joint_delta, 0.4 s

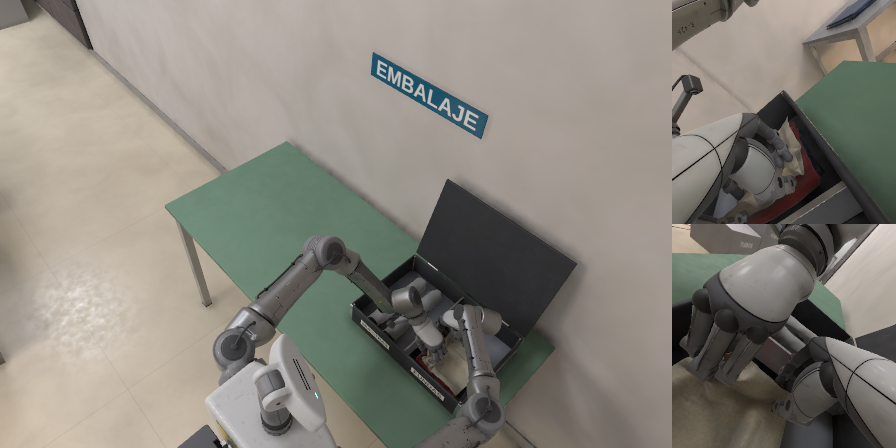R joints 73 27 -68 60 102 -61 -52, 753 -39 66, 4 -7 -100, 1 100 -7, 19, tips 16 33 134, 25 68 136, 6 68 135, -11 68 132. L joints 94 32 -128 83 22 21 61, 650 -38 65, 7 -12 -99, 2 99 -12, 19, tips 16 -33 134, 25 -68 135, 7 -68 135, -11 -68 131. Torso joints 723. Base. Camera -144 -363 1603, 47 47 -75, 72 -69 2

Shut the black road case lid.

R507507504509501493508499t500500500i500500500m500500500r500500500 L513506498510499502507499t500499500i500500500m500500500r500500500 B500500500
